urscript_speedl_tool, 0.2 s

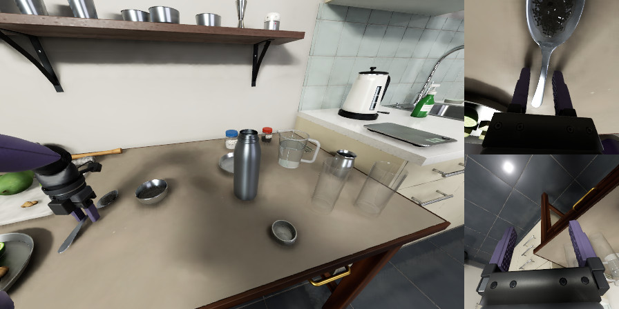R 323 125 4, 0 100 0, -87 0 50, 68. L -389 347 283, 0 100 0, 100 0 -1, 28. Camera 363, 0 48 88, 100 0 0

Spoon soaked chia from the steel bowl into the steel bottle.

speedl(in_tool([0.000, 0.000, 0.000, 0.00, 0.00, 0.00]), a=5) # right
rq_move(0) # right
speedl(in_tool([0.002, 0.000, -0.001, 0.00, 0.46, 0.00]), a=5) # left
rq_move(149) # left
